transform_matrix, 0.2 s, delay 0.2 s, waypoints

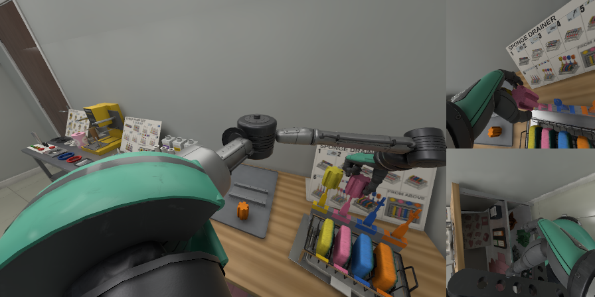R 73 -222 701, 55 83 -9, 57 -45 -69, 96, tips 15 -12 123, 21 106 124, 4 106 125, -13 107 122, -28 104 102. L 609 216 1073, 3 4 -100, -59 -81 -5, 65, tips 15 -7 124, 24 -86 125, 6 -86 125, -10 -41 62, -22 -40 56. Base. Head 63 28. Camera 61 81 1420, 38 79 -49, 89 -45 -4
right matrix: 0.613 0.568 0.549 0.073 -0.330 -0.447 0.831 -0.222 0.718 -0.691 -0.087 0.701; gripper: 0.096; thumb: 0.015 -0.012 0.123; index: 0.021 0.106 0.124; middle: 0.004 0.106 0.125; ring: -0.013 0.107 0.122; little: -0.028 0.104 0.102
left matrix: 0.809 -0.587 0.033 0.609 -0.587 -0.808 0.044 0.216 0.001 -0.055 -0.999 1.073; gripper: 0.065; thumb: 0.015 -0.007 0.124; index: 0.024 -0.086 0.125; middle: 0.006 -0.086 0.125; ring: -0.010 -0.041 0.062; little: -0.022 -0.040 0.056
base: 0.000 0.000 0.000
head: 1.099 0.488

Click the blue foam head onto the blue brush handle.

right matrix: 0.615 0.574 0.541 0.073 -0.325 -0.441 0.837 -0.222 0.719 -0.690 -0.085 0.701
left matrix: 0.809 -0.587 0.033 0.609 -0.587 -0.808 0.044 0.216 0.001 -0.055 -0.999 1.092; gripper: 0.064; ring: -0.010 -0.040 0.066; little: -0.021 -0.040 0.058
base: 0.001 0.000 0.001
head: 1.096 0.488
